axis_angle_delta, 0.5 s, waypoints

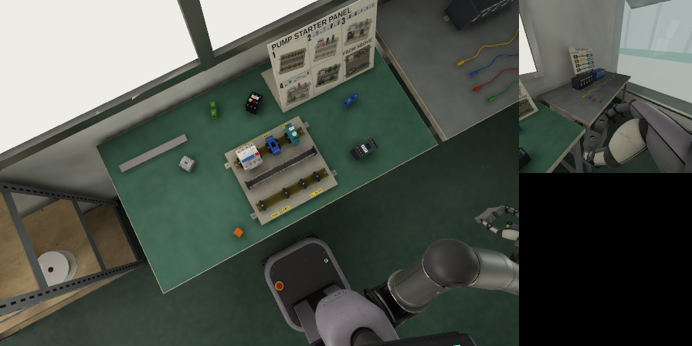R 144 -478 355, 70 9 -71, 13 -99 0, 47, tips 12 8 104, 20 68 105, 5 67 105, -8 36 47. Base. Camera 410 97 1204, 15 -8 -99, -45 -89 0

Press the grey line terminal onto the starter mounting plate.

position: 17.0 4.5 -6.8; rotation: -0.01 -0.02 1.00 32.1; gripper: 3.2; thumb: 0.1 2.2 -0.4; index: -0.1 -1.2 -0.2; middle: 0.0 -1.2 -0.3; ring: 0.0 0.0 0.0
base: 0.0 0.0 0.0
